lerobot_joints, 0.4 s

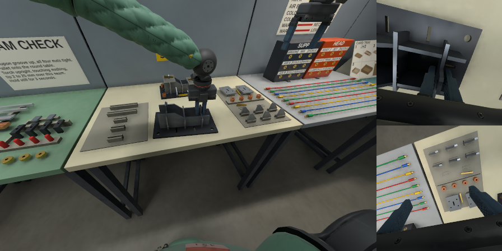R joints 153 68 -131 102 -66 104 -151, 643 -535 290, 0 0 -100, 0 100 0, 110. L joints 128 10 -118 111 -59 61 81, 596 -144 51, 0 0 -100, -4 -100 0, 17. Torso joints 477. Camera 143 -19 389, 73 -11 -67, -16 -99 0
{"right_j1.pos": 152.8, "right_j2.pos": 67.8, "right_j3.pos": -130.6, "right_j4.pos": 101.9, "right_j5.pos": -66.2, "right_j6.pos": 104.3, "right_j7.pos": -150.9, "right_grip.pos": 100, "left_j1.pos": 127.7, "left_j2.pos": 9.8, "left_j3.pos": -118.1, "left_j4.pos": 111.2, "left_j5.pos": -58.6, "left_j6.pos": 61.0, "left_j7.pos": 81.4, "left_grip.pos": 15, "t1.pos": 476.6}

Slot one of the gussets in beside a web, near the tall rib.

{"right_j1.pos": 152.3, "right_j2.pos": 68.0, "right_j3.pos": -130.1, "right_j4.pos": 102.4, "right_j5.pos": -66.4, "right_j6.pos": 104.2, "right_j7.pos": -149.0, "right_grip.pos": 100, "left_j1.pos": 127.9, "left_j2.pos": 9.9, "left_j3.pos": -117.8, "left_j4.pos": 111.1, "left_j5.pos": -58.2, "left_j6.pos": 61.5, "left_j7.pos": 81.2, "left_grip.pos": 15, "t1.pos": 476.9}
